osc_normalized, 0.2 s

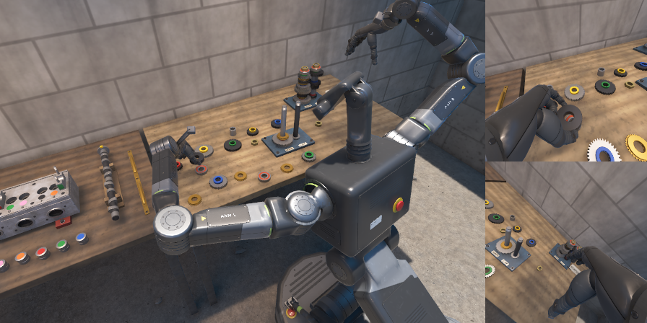R 369 -343 382, 0 0 -100, 100 0 0, 96, tips 15 -12 123, 21 106 124, 4 106 125, -13 107 122, -28 104 102. L 573 290 97, -10 -49 -87, -98 19 0, 34, tips 15 -13 124, 14 -79 125, 6 -44 64, -10 -41 58, -21 -40 52. Base. Camera -253 606 842, 62 -40 -67, -58 -81 -5

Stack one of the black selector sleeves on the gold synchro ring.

[0.000, 0.000, 0.000, 0.000, 0.000, 0.000, -1.00, 0.000, 0.000, 0.000, 0.000, 0.000, 0.000, 0.000, 0.000, 0.000, 0.000, 0.000, 0.000, 0.000, 0.000, 0.000, -0.040, -0.270, 0.127, 0.001, 0.001, -0.009, 0.61, 0.000, 0.000, 0.000, 0.000, 0.000, 0.000, 0.000, -0.007, -0.009, 0.000, 0.000, 0.000, 0.000, 0.000, 0.000, 0.000, 0.000, 0.000]
